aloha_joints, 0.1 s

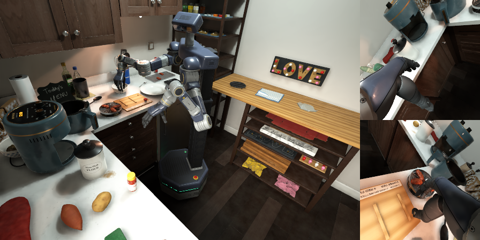R joints -27 85 92 84 -53 -108 -118, 515 -206 145, -1 2 -100, 42 91 2, 34, tips 15 22 124, 24 71 126, 6 71 126, -10 41 64, -22 39 59. L joints 97 47 -46 121 65 -106 -6, 332 414 210, 0 0 -100, -100 0 0, 96, tips 15 12 123, 21 -106 124, 4 -106 125, -13 -107 122, -28 -104 102. Torso joints 679. Base. Camera 438 1274 818, -23 -79 -56, -97 25 5
[1.695, 0.820, -0.800, 2.120, 1.131, -1.842, -0.103, 1.00, 0.015, 0.012, 0.123, 0.021, -0.106, 0.124, 0.004, -0.106, 0.125, -0.013, -0.107, 0.122, -0.028, -0.104, 0.102, -0.468, 1.483, 1.612, 1.475, -0.920, -1.884, -2.067, 0.35, 0.015, 0.022, 0.124, 0.024, 0.071, 0.126, 0.006, 0.071, 0.126, -0.010, 0.041, 0.064, -0.022, 0.039, 0.059, 0.679, 0.000, 0.000, 0.000]

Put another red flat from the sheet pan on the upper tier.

[1.691, 0.826, -0.796, 2.119, 1.135, -1.844, -0.098, 1.00, 0.015, 0.012, 0.123, 0.021, -0.106, 0.124, 0.004, -0.106, 0.125, -0.013, -0.107, 0.122, -0.028, -0.104, 0.102, -0.396, 1.557, 1.690, 1.595, -0.992, -1.811, -2.070, 0.36, 0.015, 0.022, 0.124, 0.024, 0.072, 0.126, 0.006, 0.072, 0.126, -0.010, 0.041, 0.065, -0.021, 0.039, 0.059, 0.678, 0.000, 0.000, 0.000]
